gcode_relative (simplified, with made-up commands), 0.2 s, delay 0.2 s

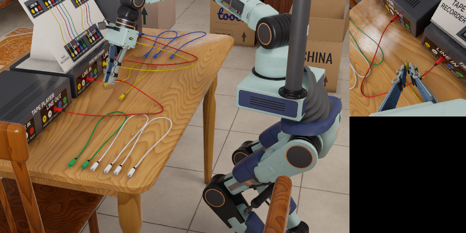R 518 282 829, 12 41 -91, 96 -27 0, 11. Base. Camera -494 1634 1571, 43 -77 -47, -88 -48 -1

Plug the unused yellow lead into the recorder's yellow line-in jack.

G91 G1 X9.4 Y7.7 Z-4.0 A0.3 B0.1 C-14.3 S0.0
